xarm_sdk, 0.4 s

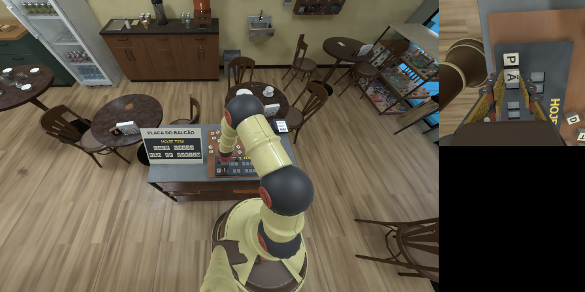R 440 147 70, 0 1 -100, 100 -1 0, 30. Base. Head -2 59. Camera 46 192 1068, 51 -2 -86, -3 -100 0
arm.set_servo_cartesian([439.8, 146.5, 70.1, -179.9, -0.3, 89.6])
arm.set_gripper_position(190)
base.move(0.0, 0.0, 0.0)
head.move(-1.5, 59.2)

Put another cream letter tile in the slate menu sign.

arm.set_servo_cartesian([440.6, 147.6, 53.6, -179.9, -0.3, 89.6])
arm.set_gripper_position(166)
base.move(0.0, -0.2, 0.0)
head.move(-1.6, 59.2)
